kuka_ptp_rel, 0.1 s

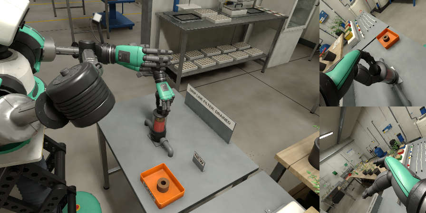R joints 126 33 -104 130 -148 105 3, 476 -55 596, 92 36 -14, 38 -91 15, 96, tips 15 -12 123, 21 106 124, 4 106 125, -13 107 122, -28 104 102. L joints 71 28 -72 57 104 -67 -62, 578 105 207, 0 -1 -100, -16 99 -1, 40, tips 18 -19 124, 24 -74 125, 7 -74 125, -9 -41 57, -21 -41 52. Torso joints 387. Base. Camera 241 -728 910, 29 74 -61, 95 -31 8

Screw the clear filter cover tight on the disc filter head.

R: PTP_REL {A1 0.00, A2 -0.06, A3 0.02, A4 -0.02, A5 0.02, A6 0.04, A7 0.01}
L: PTP_REL {A1 -0.15, A2 0.94, A3 -0.18, A4 1.74, A5 -0.75, A6 1.38, A7 2.64}
L: GRIP(45.7)
L: SET_thumb({thumb_x 0.2, thumb_y -0.8, thumb_z 1.0})
L: SET_ring({ring_x -1.2, ring_y -1.7, ring_z 3.5})
L: SET_little({little_x 1.0, little_y 2.3, little_z 1.6})
